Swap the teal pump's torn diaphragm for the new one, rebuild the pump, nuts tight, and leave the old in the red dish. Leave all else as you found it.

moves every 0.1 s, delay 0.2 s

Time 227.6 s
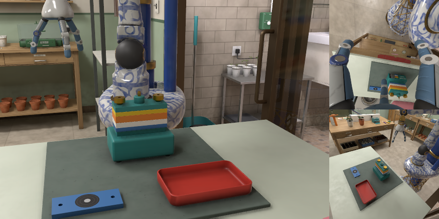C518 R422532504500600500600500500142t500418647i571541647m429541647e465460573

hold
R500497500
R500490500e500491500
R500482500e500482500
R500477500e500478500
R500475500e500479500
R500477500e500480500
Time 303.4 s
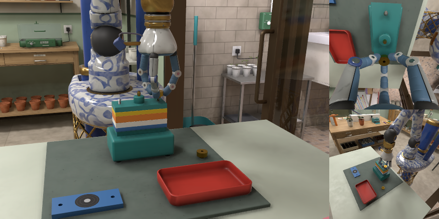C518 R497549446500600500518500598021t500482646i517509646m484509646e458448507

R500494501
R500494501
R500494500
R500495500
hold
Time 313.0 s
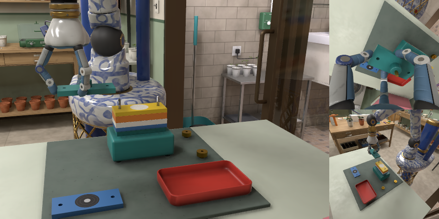C518 R448546429501600500596499529058t500463646i532519646m468518646e449449505

R493558498
R497545499
R499533500
R500524501
R500518501
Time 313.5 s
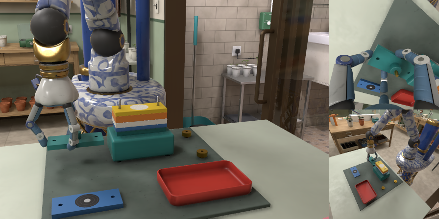C518 R442575428500600501596499529058t500463646i532519646m468518646e444458489

R501514501
R501511500t500512497i482491494m519492494
R500508500
R500505500t500509498i486493496m514494496
R500503500t500503499i495498499m505498499
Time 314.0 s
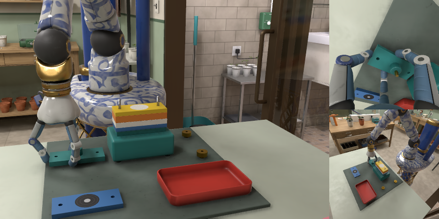C518 R442584428500600500596500529058t500463646i532519646m468519646e443462484

Rt500499500i500501500m499500500
R500503500500500501500t500499500i501501500
Rt500498500i502501500m498501500
Rt500498500i502501501m498501501
Rt500495500i505503501m495503501
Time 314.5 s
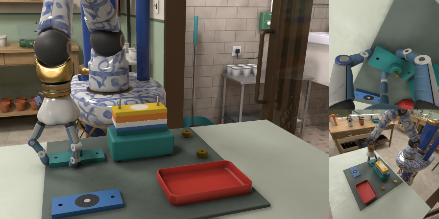C518 R442584428500600500596500529061t500462646i533519646m467519646e443462483

Ri506503501m494503501
Ri507504501m493504501
R500502500i507504501
R500497500t500499501i508504502m492504502
R501489500i508504502
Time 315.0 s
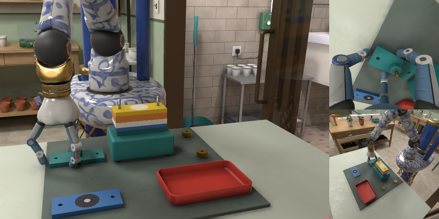C518 R442584428500600500596500529066t500457646i535520646m465520646e443462483

R502476501i502501500m498501500
R503464502i498499499m502499499
R509454503i497498499m503498499
R518449505
R529451509i498499500
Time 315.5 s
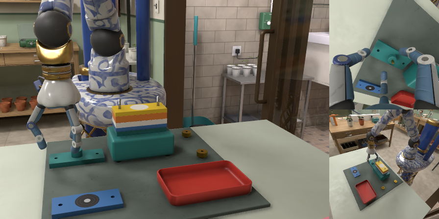C518 R443572428500600500596501529075t500456647i540523647m460523647e444458489

R539457513
R547468516m501500500
R551478517501499499500
R547488515
R539496513
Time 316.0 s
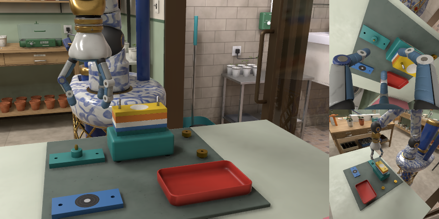C518 R463549435499600499596501529073t500456647i538522646m461522647e451449505

R527502509
R515505505
R506504502
hold
hold
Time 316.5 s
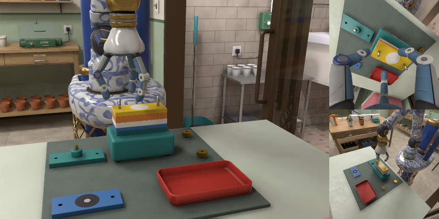C518 R478548440500600500595500530072t500456647i538522646m462522647e456448509

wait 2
R500505499
R501510499
R500516500
R500518500
R500515500
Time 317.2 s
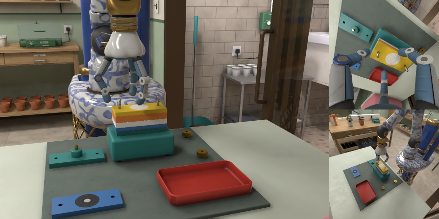C518 R478551440500600500595500530072t500456647i538522646m462522647e456448508

R500509500t500503500i498499500m502498500
Rt500505500i496498500m504497500
Rt500506500
R500500500t500506500i496498500m505498500
Rt500505500i496497500m505498500
